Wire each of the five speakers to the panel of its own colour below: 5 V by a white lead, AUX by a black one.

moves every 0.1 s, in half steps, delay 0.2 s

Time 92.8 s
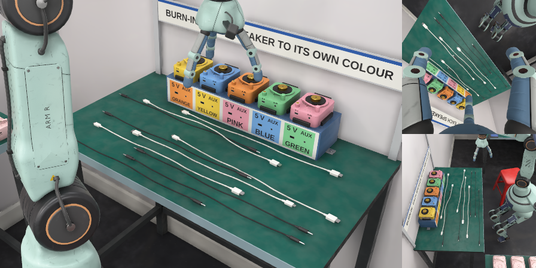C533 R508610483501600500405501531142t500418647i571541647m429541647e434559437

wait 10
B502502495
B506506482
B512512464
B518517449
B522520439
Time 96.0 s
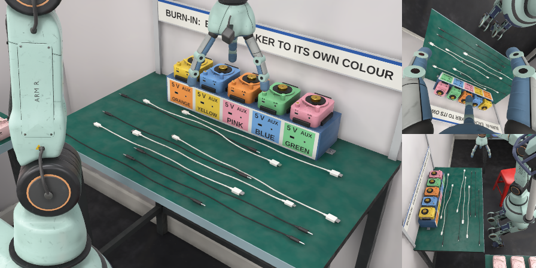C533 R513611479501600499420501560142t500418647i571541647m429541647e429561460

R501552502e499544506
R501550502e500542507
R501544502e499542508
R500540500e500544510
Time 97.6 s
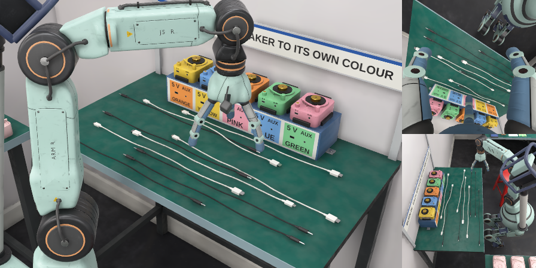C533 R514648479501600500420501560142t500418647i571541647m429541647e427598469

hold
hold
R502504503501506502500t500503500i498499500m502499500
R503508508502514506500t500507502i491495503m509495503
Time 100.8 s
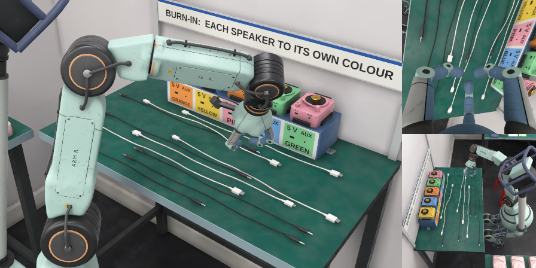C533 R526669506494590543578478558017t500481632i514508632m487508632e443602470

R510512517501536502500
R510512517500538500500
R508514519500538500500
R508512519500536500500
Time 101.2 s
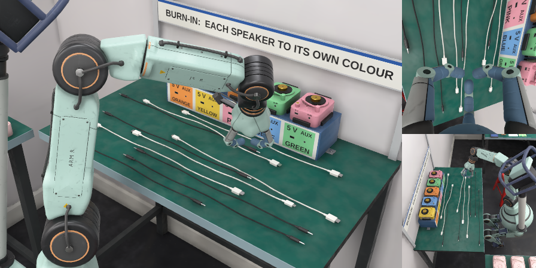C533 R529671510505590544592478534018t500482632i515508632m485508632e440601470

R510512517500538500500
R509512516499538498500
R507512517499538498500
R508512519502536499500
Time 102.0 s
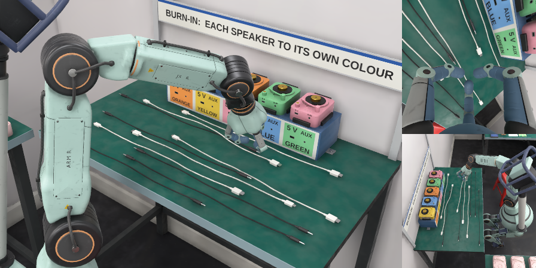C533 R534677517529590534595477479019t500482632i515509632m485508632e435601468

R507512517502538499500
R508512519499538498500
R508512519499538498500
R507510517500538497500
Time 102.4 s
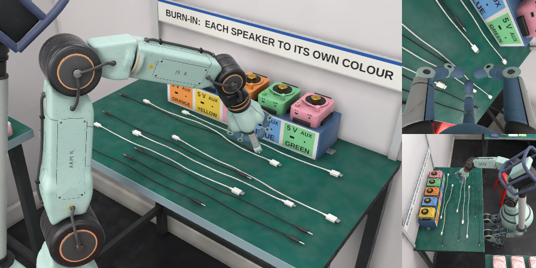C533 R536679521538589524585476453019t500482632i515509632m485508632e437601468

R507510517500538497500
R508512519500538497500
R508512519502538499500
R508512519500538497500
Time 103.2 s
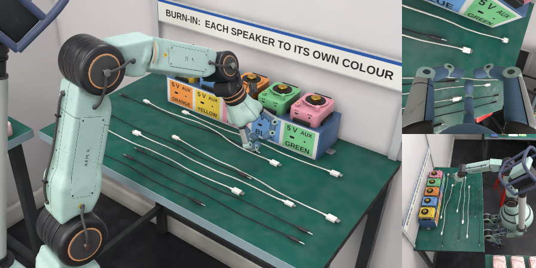C533 R540684529548588499545474414019t500482632i515509632m485508632e447604475

R508510519500538497500
R508510519500538497500
R508512519500538497500
R508516519500538497500
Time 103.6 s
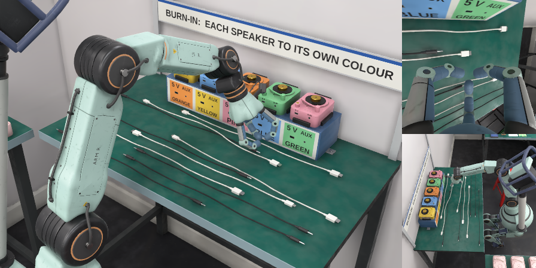C533 R541687532548587486518474405019t500482632i515509632m485508632e454608482

R511534522499532498500
R512550521499526498500
R510552515499516498500
R507542510
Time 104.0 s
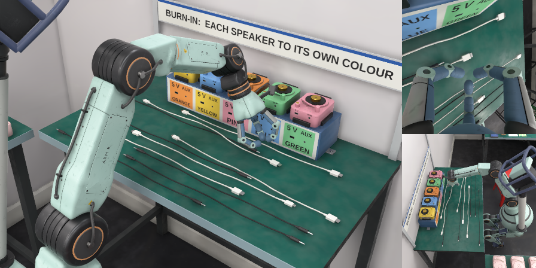C533 R543692536544586474493474404019t500482632i515509632m485508632e461614492

R502522506502500499500
hold
R499500498
hold
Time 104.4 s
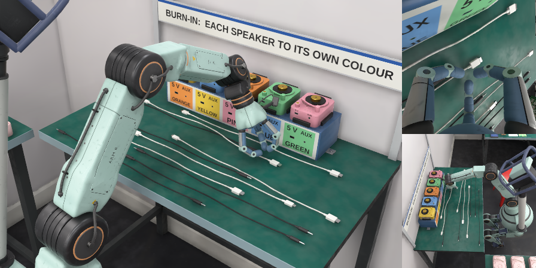C533 R545700538543586472488474404019t500482632i515509632m485508632e463617494

R503500498
R513506493
R523512488
R525518487
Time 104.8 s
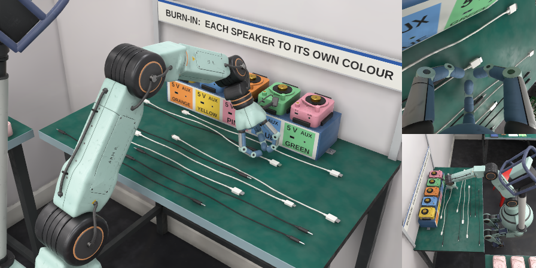C533 R545700538543586472488474404019t500482632i515509632m485508632e463617494

R519522489
R510522493
R503518498500502500500
R502510499
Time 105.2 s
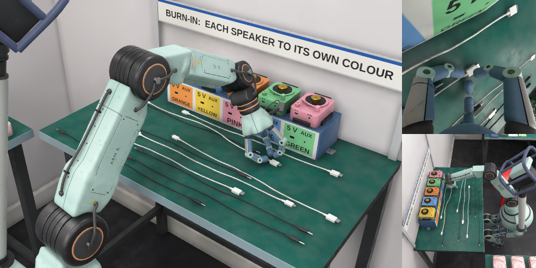C533 R550704535543586472488474404019t500482632i515509632m485508632e466618495

hold
hold
Rt500505501i496498501m503497501
R500504500
Rm503497501
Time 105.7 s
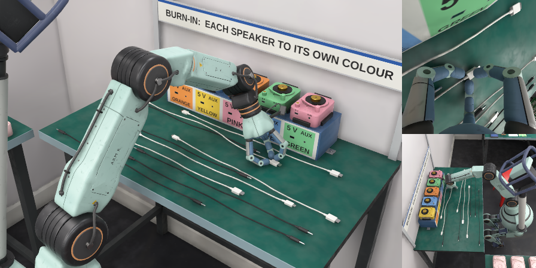C533 R550705535543586472488475404018t500483632i515509632m486509632e466619495

Rt500504500i496497499m504497500
Rt500502499i497498498m502498498
R500504497t500503497i494497496m505497496
Rt500505497i492496495m507495495
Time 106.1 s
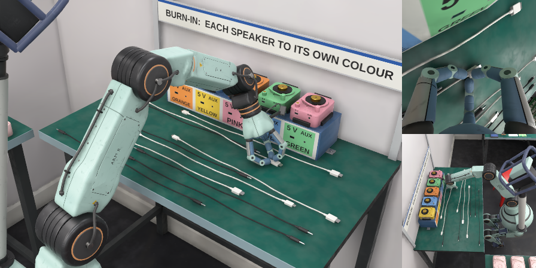C533 R550705535543586472487475404008t500489633i511506633m490506633e466619495

hold
R500502500i496497498
hold
R500496500t500505497i496498498
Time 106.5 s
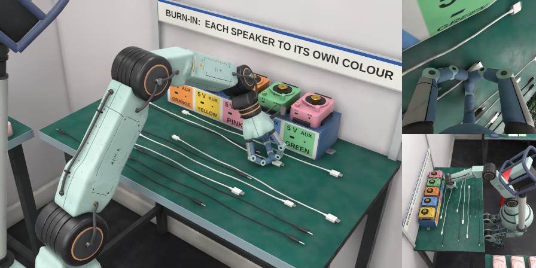C533 R550705535543586472487475404001t500490632i505503630m492505631e466619495

R500490500m506496496
R498476501t500504498i497498499m505496497
R497466502i498499499m504497497
R496464505
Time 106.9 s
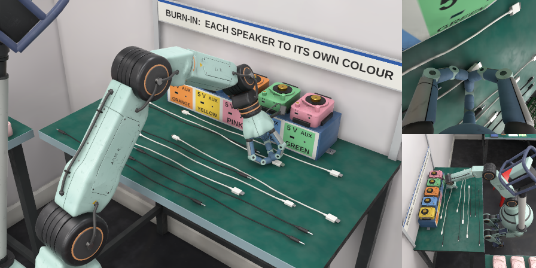C533 R550704535543586471487474404001t500491632i505503630m492505632e466618495

R496470505
R497482502m505497497
hold
hold
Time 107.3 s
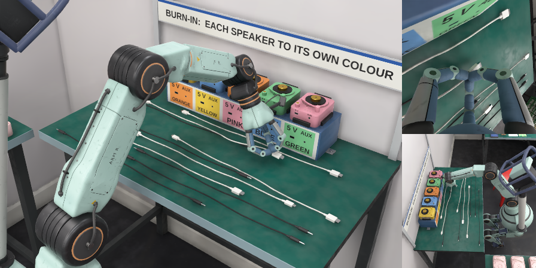C533 R549697536543586472488475404001t500491632i505503630m492505632e464617494

hold
R489482498494496499500
R474462494492490499500
R454442491489486498500
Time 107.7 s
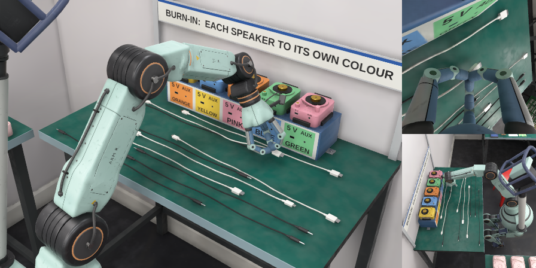C533 R549696536543586471488474404001t500491632i505503630m492505632e463616493

R443428486483482497500
R436424479482478496500
R432424470482478496500t500504498i497498498m506496496
R428426461485476496500t500505497i496497497m506495495
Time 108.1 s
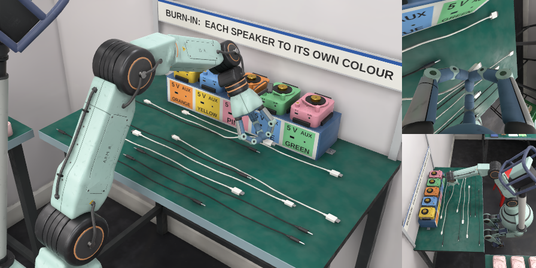C533 R538683533549581468499464407001t500491632i505503630m492505632e453609486

R429432455487476495500m507495495
R426440445490476493500i495497497
R428448438493474493500
R429454433494474495500
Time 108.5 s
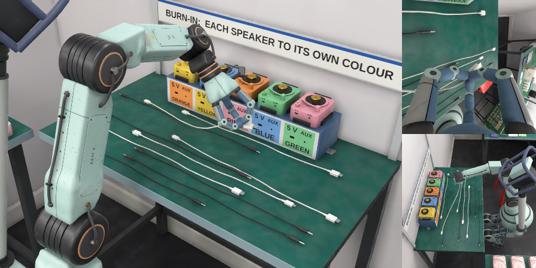C533 R523667525558575470514454412000t500491632i505503631m492505632e440601467

R430460427495474494500
R431466424497474495500
R432470423499474496500
R430478427499472496500
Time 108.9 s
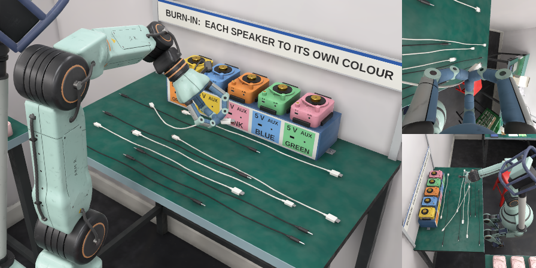C533 R507657510568571480528450418000t500491632i505503631m492505632e429600440

R431488439498468497500
R440508462497464500500
R452528488498464504500
R462546515496464508500
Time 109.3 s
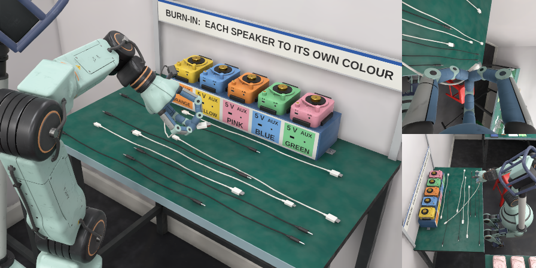C533 R492653496573568496545448427000t500491632i505503631m492505632e431609410

R470556534496464508500
R477560546497464510500
R482562554497464510500
R492560565497464510500
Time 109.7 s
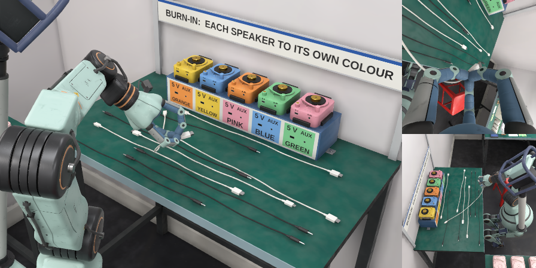C533 R484663501569571514565448444000t500491632i505503631m492505632e434611405

R506558577497462510500
R521548588496466508500
R533538594497470507500
R544528599499476506500
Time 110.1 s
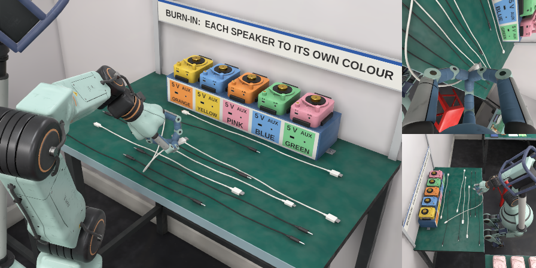C533 R484676516559576529580451465000t500491632i505503631m492505632e425605419

R550518597500480503500
R554516596500482503500
R555514594500484503500
R556514595498484501500
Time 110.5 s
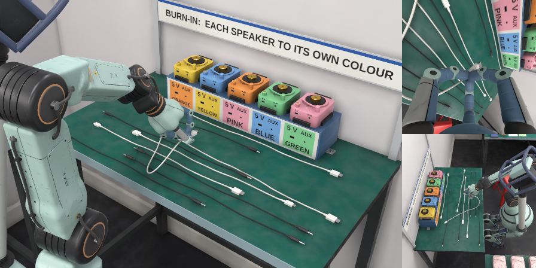C533 R493682537550579536586453481000t500491632i505503631m492505632e429599444

R556514595498482501500
R555520591501484502500
R550528580506486498500
R540540560510490493500
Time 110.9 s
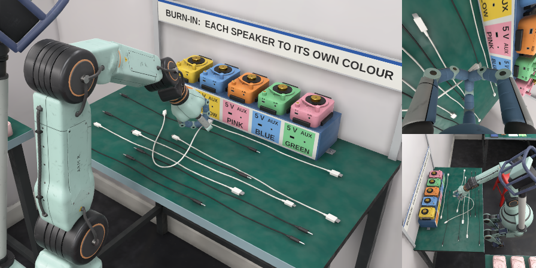C533 R505686557544580540589455493000t500491632i505503631m492505632e439600465

R532546541514494492500
R525538531513498493500
R520522525509500496500
R513510515t500504497i497498498m505496496
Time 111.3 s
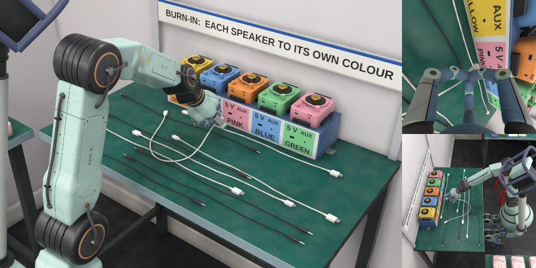C533 R512694569544576548588452496000t500491632i505503631m492505632e445604475

hold
hold
R500500500t500504498
hold
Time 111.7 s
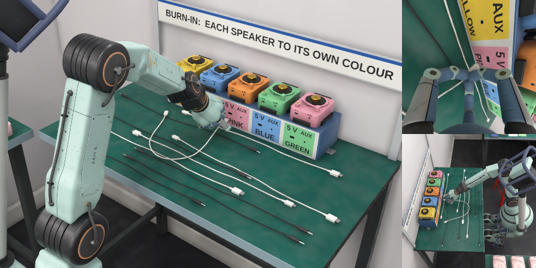C533 R515696572545574550587451494000t500491632i505503631m492505632e446604477

hold
R500490507
R501484514
R503488515
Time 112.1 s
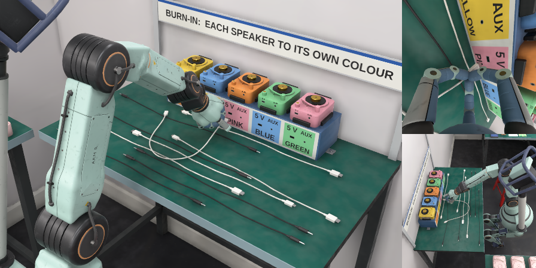C533 R515696572545574550587451494000t500491633i505503631m492505633e446604478

R505496511
R506500508
R506500505
R505500504
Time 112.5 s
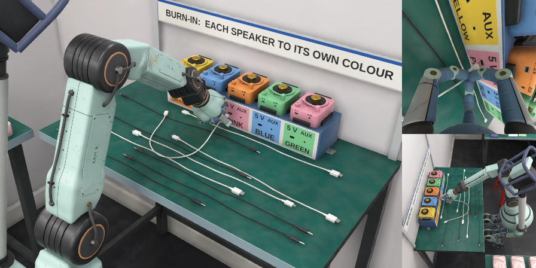C533 R515694575545574550587451494000t500491633i505503631m492505633e447605479

R502500503
R501500504500504500500
R501500504500508500500
R500500503500510500500
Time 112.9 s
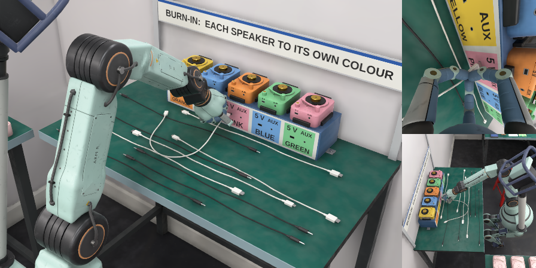C533 R516694576545574550587451494000t500491633i505503631m492505633e448605480

R499500506500510500500
R499500506499510498500
R499498506i498499499m504497497
R499498506502504499500i498498498m505497496
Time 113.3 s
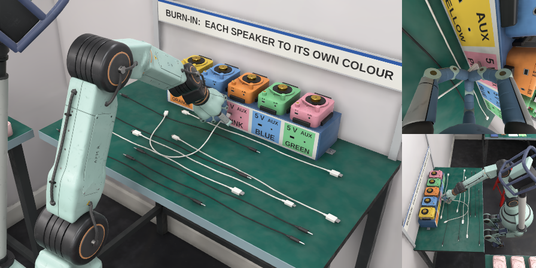C533 R516694576548574547586451488000t500491633i505503631m492505633e448606481

Ri497498498m506496496
Rt500505497i496497497m507496495
hold
Rt500507495i493496495m510494493
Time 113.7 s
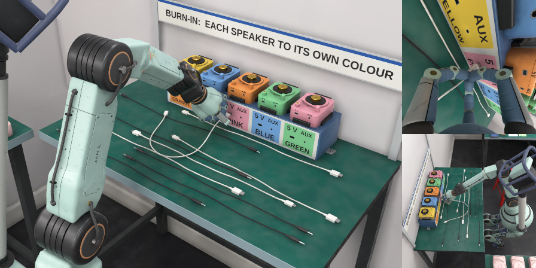C533 R516694577550574545586451485000t500491633i505503631m492505633e448606481

Rt500511492i489493490m515491488
R502500503t500513490i486492487m517490485
R506500508
R508500511
R510502515
R512502516
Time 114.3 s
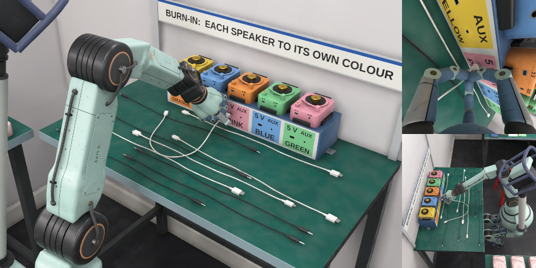C533 R516694577550574545586451485000t500491632i505503631m492505633e448606482

R516502518
R516502518
R510500515
hold
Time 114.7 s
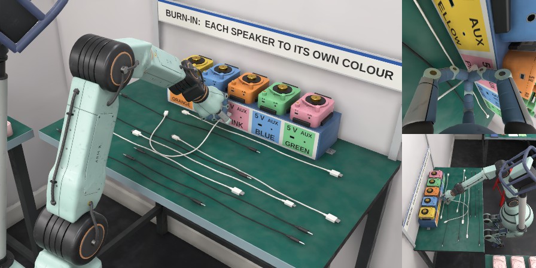C533 R517694578550574545586451485000t500491632i504503630m491504632e449607483

hold
R504500509t500511493i490494491m515493488
R500500503t500510495i492495494m513494491
R496500498t500508495i494496495m511495492
R494500495t500507496i495497496m510496494
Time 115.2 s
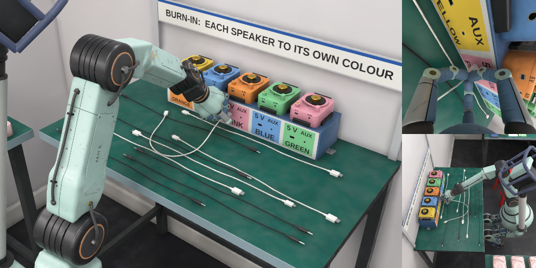C533 R517694578550574545586451485000t500491632i504503630m491504633e449606483

R497500495t500505497i496497497m508496495
hold
Ri496497497
Rm507495495
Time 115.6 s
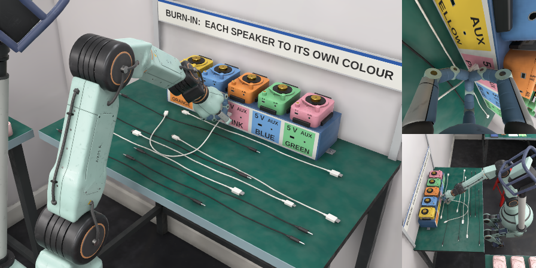C533 R517694578550573546586451485000t500492633i505504631m492505633e448606482

R498500497498500501500m506496495
R497500495t500502498i499498498m504497496
R495498494t500498499i503501500m499500498
R492490489t500493500i508504501m494503500
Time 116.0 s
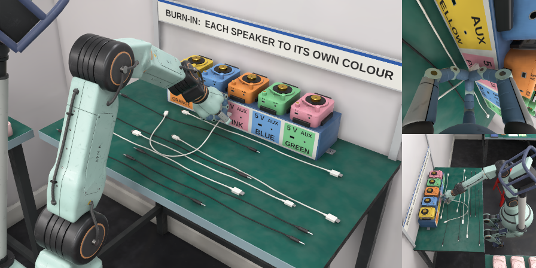C533 R517694577550574545586451485000t500492633i505504631m492505633e448606482

R487478485t500494500i507504501m495502500
R484468477492502506500t500493500i507504501m494503500
R478464469484506512500t500496500i505503501m496502500
R483470466486514515500
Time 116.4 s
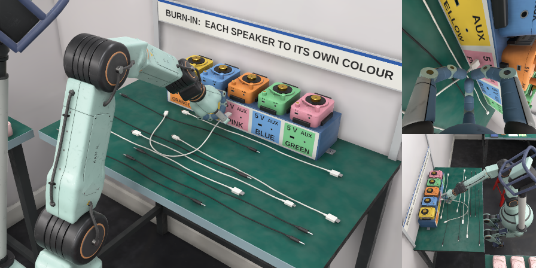C533 R514690573549576543587452486013t500485633i512507632m488507632e446604478

R493484463492524516500
R503494463498532514500
R510500466501536512500
R512504469503536508500
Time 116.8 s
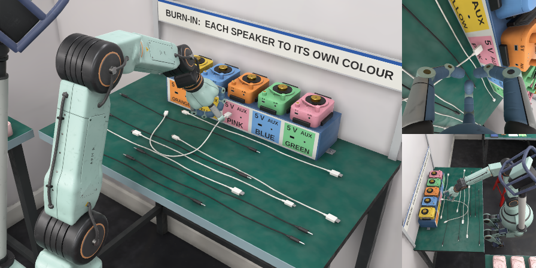C533 R512686565546583530588461474019t500483633i515509633m485509632e444603474

R512504469503536508500
R511504467504536509500
R513504466504536509500
R511504467503538508500
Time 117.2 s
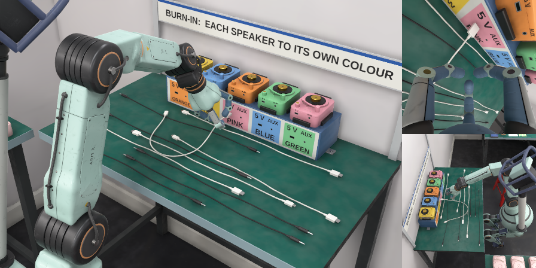C533 R514687558547586520580468450019t500483633i515509633m485509632e444603474

R511504467503538508500
R510504466502536506500
R510502466503536505500
R508502467503538505500
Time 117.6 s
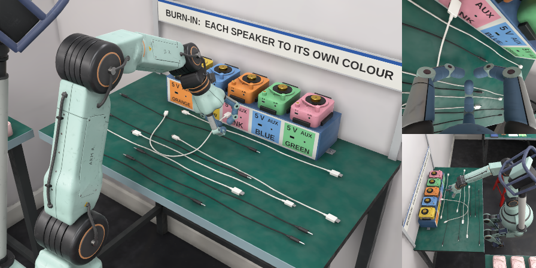C533 R517688550546588509565474429019t500483633i515509633m485509632e444603474

R510502466501538504500
R510504466500536503500
R507502465501536502500
R507502465501536502500
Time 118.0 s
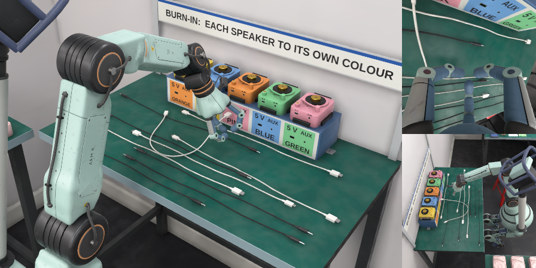C533 R519688542545590498543477413019t500483633i515509633m485509632e445603475

R507502465500538500500
R507502465500538500500
R505500467500536500500
R506502464497538500500
